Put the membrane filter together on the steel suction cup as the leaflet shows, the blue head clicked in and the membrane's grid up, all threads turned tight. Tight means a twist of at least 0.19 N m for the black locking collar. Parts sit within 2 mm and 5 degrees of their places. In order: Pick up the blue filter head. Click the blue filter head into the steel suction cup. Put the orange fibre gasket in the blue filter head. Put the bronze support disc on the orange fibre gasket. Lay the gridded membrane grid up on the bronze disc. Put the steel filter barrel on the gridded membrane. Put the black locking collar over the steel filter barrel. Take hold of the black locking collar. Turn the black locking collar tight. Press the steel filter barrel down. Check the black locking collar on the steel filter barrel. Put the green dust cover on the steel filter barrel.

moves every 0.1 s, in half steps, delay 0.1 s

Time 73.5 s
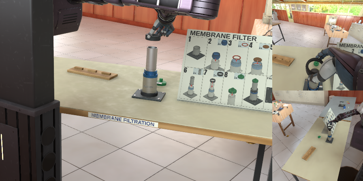C519 R521573632453582532557500582055t513506605i520573606m505573605r492534550l482534545e547529534

hold
hold
R497512503
R492522502
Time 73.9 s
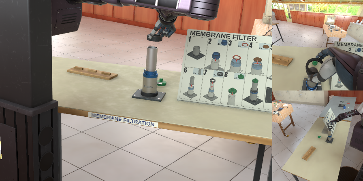C519 R522574632453582532557500582055t513506605i520573606m505573605r492534550l482534545e547530534

R492526502
R492522502
R494514501
hold
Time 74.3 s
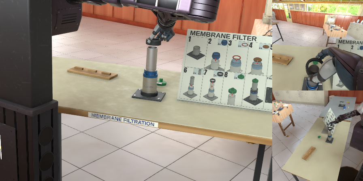C519 R521578632453582532557500582055t513506605i520573606m505573605r492534550l482534545e547532535

hold
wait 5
R499502504
R497506507
R497514505
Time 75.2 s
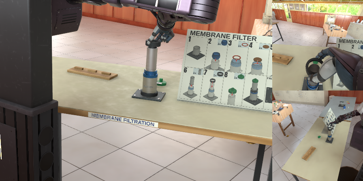C519 R521579632453582532557500582055t513506605i520573606m505573605r492534550l482534545e547532535

R496522501
R496530499
R496536501
R498544500
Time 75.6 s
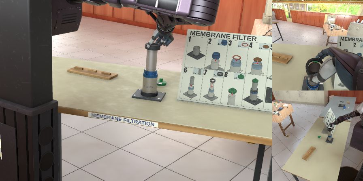C519 R520585633453582532557500582055t513506605i520573606m505573605r492534550l482534545e547535536

R498550500
R498554500
R498558500
R498554500
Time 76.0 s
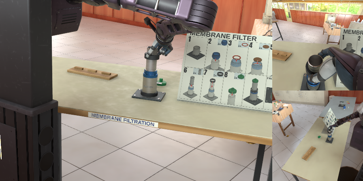C519 R520595633453582532557500582055t513506605i520573606m505573605r492534550l482534545e546540538

R498546500
R498536500
R498526498
R498512500
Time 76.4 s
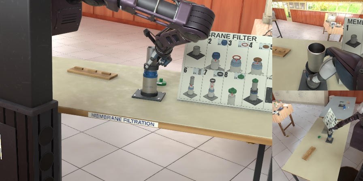C519 R520604633453582532557500582055t513506605i520573606m505573605r492534550l482534545e545545539

R498504500
hold
hold
R498502500500512500500t499508500i499497500m501496500r500501499
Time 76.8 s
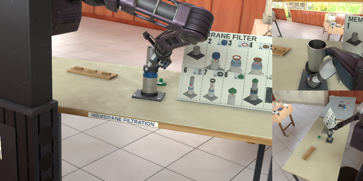C519 R520605633453582533557500582055t513506605i520573606m506573605r492534550l482534545e545545539

R496502499500526500500t499513499i499494500m500494499r500501498l500501499e493518497
R494502499500542500500
R492502500500556500500t500514499i499494500m499493499r500501498l500501498
R492502500500564500500t501514499
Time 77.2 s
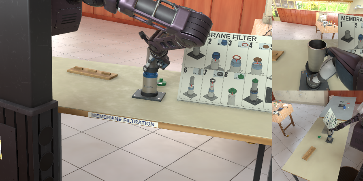C519 R520605633463582544577500564054t512506604i520572606m506572605r492536548l482535544e543551538

R492500500500564500500
R494502499500556500500
R494502501500544500500
R496500501500526500500
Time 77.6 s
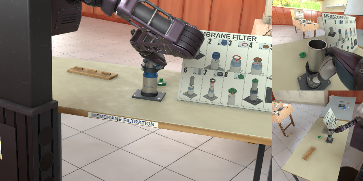C519 R520605632484582555596500527053t511506604i519572606m506572605r492536548l482535543e538561544

hold
Rt503514500r500500499
hold
Re505492505
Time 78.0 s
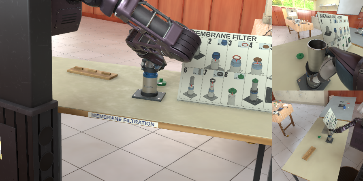C519 R520605632485582556597500526054t512506605i519572606m506572605r492536547l482535543e538562545

R497502503e514476515
Re520460524
Re522452528
Re519452533
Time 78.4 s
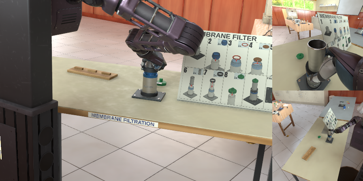C519 R520605632485582556597500526053t512506605i519573606m505572605r492536547l482535543e541555549

Re517452533
Re514454534
Re512450536
Re509448541
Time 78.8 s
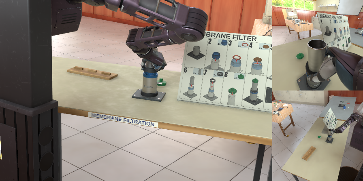C519 R520605632485582556597500526053t512507605i519573605m505572605r492536547l482535543e544545556

Re506448544
Re502448547
Re499446549
Re495448550
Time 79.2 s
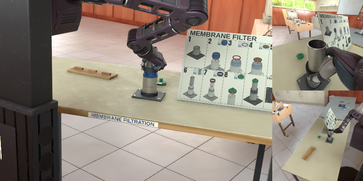C519 R520605632485582556597500526053t512506605i519573606m505572605r492536547l482535543e545534565

R498500502
hold
hold
R498502502500498500500t502508500i500497500m500496500
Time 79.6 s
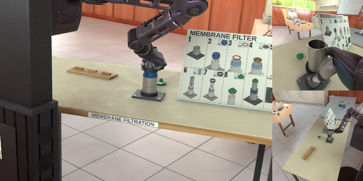C519 R520605632485582556597500526054t512506605i519572606m505572605r492536547l482535543e545530568

R498502502500494500500t500501500i500499500m500499500
R498502502498482500500t500498500i500502500m500502500e508506470
R499504504498466500500t500497500i500504500m500504500e513506448
R503504505500434500500t500496500i500505500m500505500e517500418
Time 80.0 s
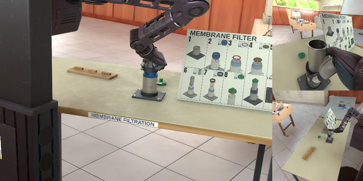C519 R520605633478582553593501538058t513504605i519575606m505575605r492536547l482535543e546531563

R506500507502404500500
R505496505502390500500m500503500r500500503l500498502
R503496505502386500500t500499500r500499503l500498505
R504498507500386500500t500499500r500498506
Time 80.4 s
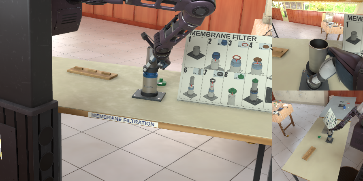C519 R520606634446582520534499594065t513501605i519578605m505579605r492535550l482533546e548528553

R502500508498386500500i501501500r500499503l500500502e491522551
R500500508498386500500t500499500r500500503l501500501
R497500507498392500500r500500502l501500501
R493498508500404500500r500499502
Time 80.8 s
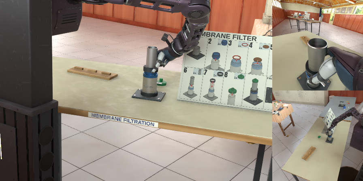C519 R520606634448582475457500590067t513500605i520579605m505579605r492534554l482533548e544533568

R492498508500426500500r500500502l500500501
R493496504500456500500l500500502
hold
R498498498
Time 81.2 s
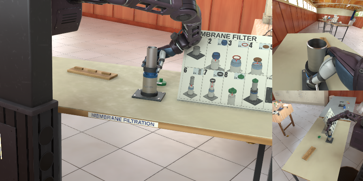C519 R520606634456582463435500576067t513500605i520579605m505579605r492534555l482533550e539537580

hold
hold
R498500500500502500500t500504500i500495500m500494500
R498500498500506500500t500511500i500489500m500488500
